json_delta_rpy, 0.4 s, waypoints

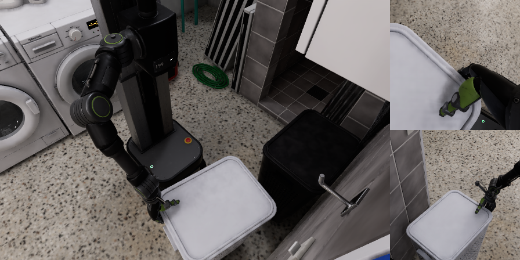R 462 -288 578, 23 65 -73, -5 -74 -67, 83, tips 16 -2 113, 25 100 110, 7 102 114, -11 102 110, -29 98 91. Camera 794 -446 1562, -46 41 -79, 66 75 0

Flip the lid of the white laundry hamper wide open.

{"arm": {"position": {"x": 1.9, "y": 6.7, "z": 21.8}, "rotation": {"roll": -0.1, "pitch": 0.0, "yaw": -0.1}, "thumb": {"thumb_x": -0.1, "thumb_y": 0.0, "thumb_z": 0.0}, "middle": {"middle_x": 0.0, "middle_y": -0.1, "middle_z": 0.0}}}
